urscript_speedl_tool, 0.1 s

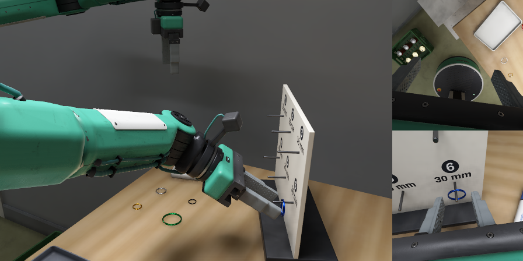R 129 353 548, 84 54 -7, -8 0 -100, 42. L -66 198 952, 0 100 0, 24 0 -97, 110. Camera 452, 0 37 93, 100 0 0

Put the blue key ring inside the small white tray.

speedl(in_tool([-0.002, 0.000, 0.048, 0.00, 0.00, 0.00]), a=5) # right
rq_move(161) # right
speedl(in_tool([0.000, 0.000, 0.000, 0.00, 0.00, 0.00]), a=5) # left
rq_move(0) # left
